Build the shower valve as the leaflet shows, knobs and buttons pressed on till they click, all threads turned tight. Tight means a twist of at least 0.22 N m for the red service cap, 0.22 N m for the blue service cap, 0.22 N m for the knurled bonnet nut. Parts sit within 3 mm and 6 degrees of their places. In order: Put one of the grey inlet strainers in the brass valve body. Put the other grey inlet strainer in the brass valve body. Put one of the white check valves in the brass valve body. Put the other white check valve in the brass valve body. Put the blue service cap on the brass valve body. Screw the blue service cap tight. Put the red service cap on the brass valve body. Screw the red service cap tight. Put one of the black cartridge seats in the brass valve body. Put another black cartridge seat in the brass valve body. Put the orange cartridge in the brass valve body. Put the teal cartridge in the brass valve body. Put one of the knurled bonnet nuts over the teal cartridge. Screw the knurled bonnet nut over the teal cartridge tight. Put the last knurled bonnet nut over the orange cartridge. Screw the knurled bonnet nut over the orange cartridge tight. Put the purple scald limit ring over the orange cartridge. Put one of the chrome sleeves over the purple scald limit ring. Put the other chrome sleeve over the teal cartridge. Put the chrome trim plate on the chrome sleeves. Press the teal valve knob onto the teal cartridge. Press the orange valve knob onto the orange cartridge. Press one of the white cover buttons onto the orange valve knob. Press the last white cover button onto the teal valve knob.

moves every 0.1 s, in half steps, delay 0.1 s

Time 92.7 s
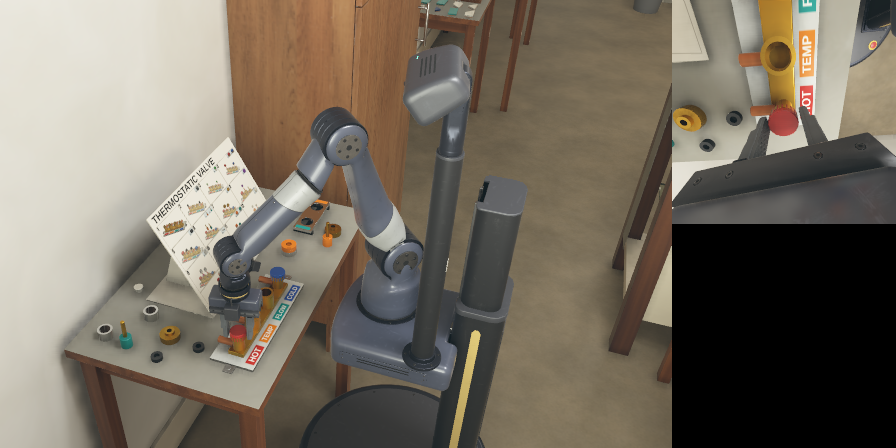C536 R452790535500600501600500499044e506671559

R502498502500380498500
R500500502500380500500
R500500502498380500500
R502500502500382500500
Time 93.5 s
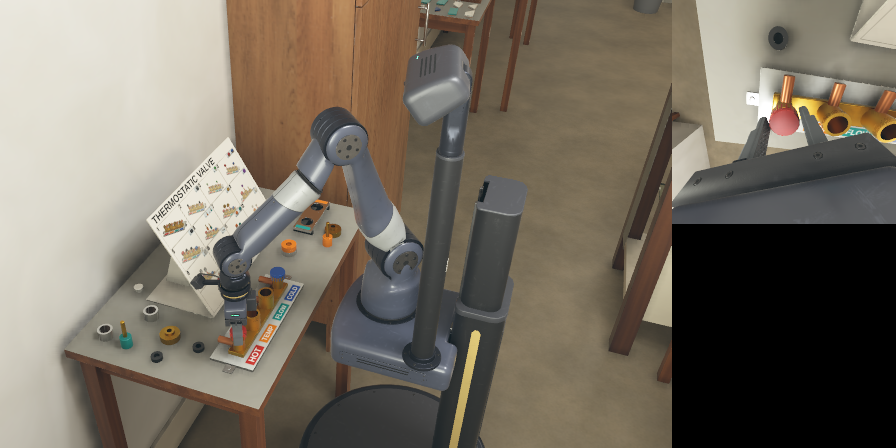C536 R452790535501600501478500598044e506671560

R500500502500380500500
R502498502500382500500
R502498502500382500500
R502500502500382500500
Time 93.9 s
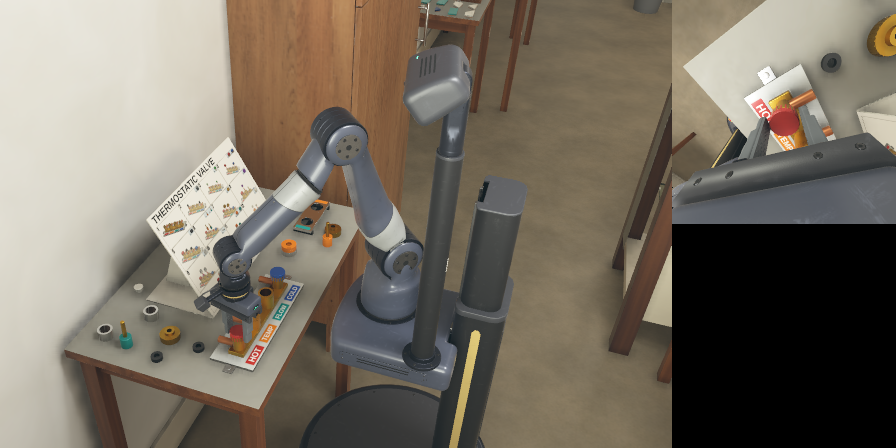C536 R452790535501600500410500544044e506671560

R500500502500382500500
R500498502500380500500
R502498502500380500500
R502498502500380500500
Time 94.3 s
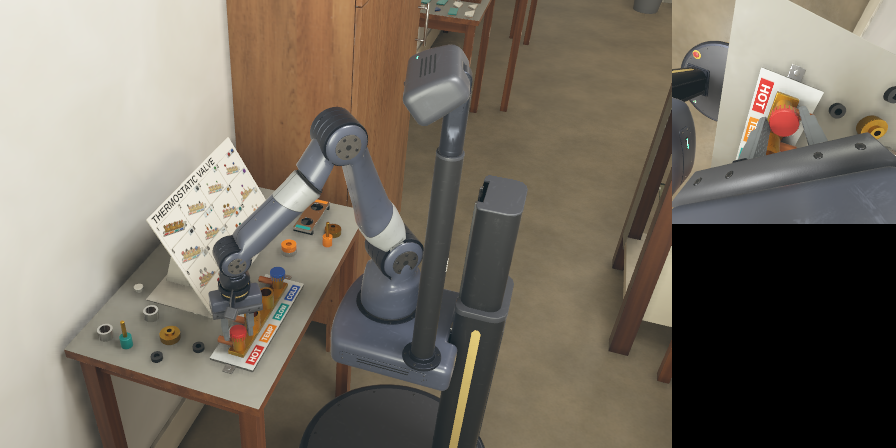C536 R452790535501600500410501456044e506671560

R500500502500382500500
R500500500500380500500
R502498500500380500500
R502498502500392500500
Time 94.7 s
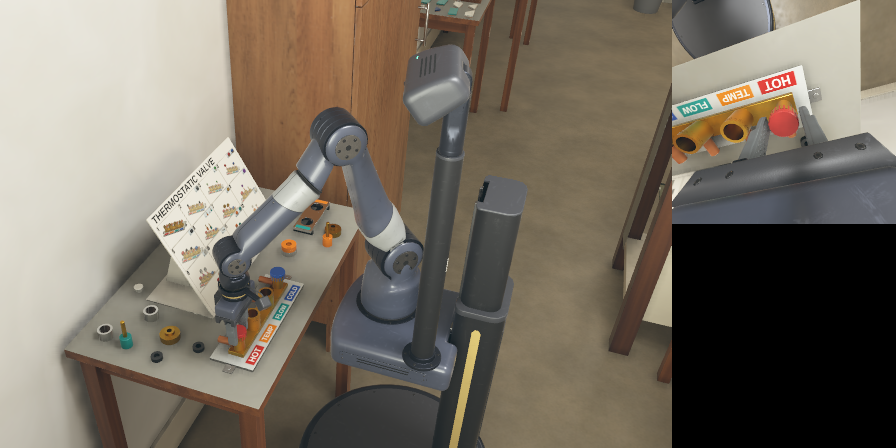C536 R452790535501600501479501402044e506671559

R500500502498434500500
R500500502498476500500
R502498502500496500500
R502498502
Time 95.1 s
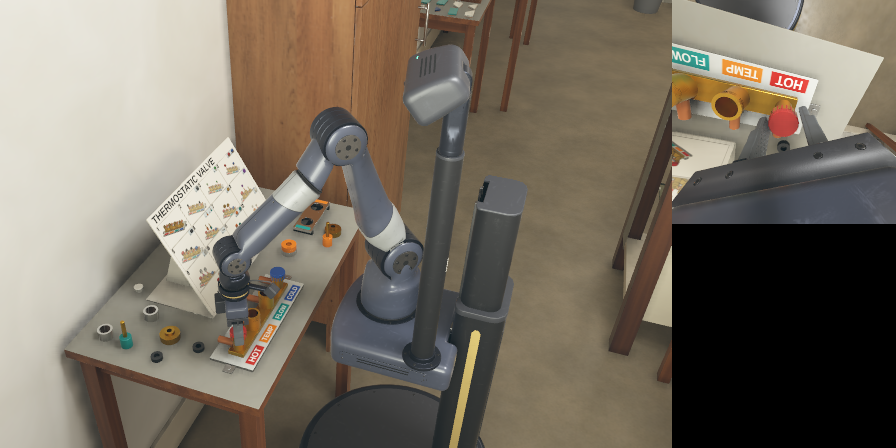C536 R452790535501600500520500402044e506671560

R500498502500508500484
R500500502500550500500
R502500502500596500500
R502500500500616500500
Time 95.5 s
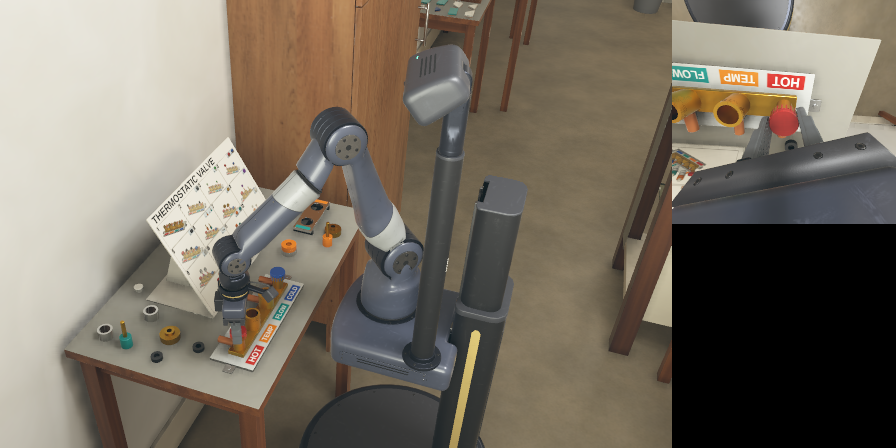C536 R451790535501600500494501400037e506671560

R502500502500616500500
R502500502500616500500
R502500502500620500500
R502500502500618500500
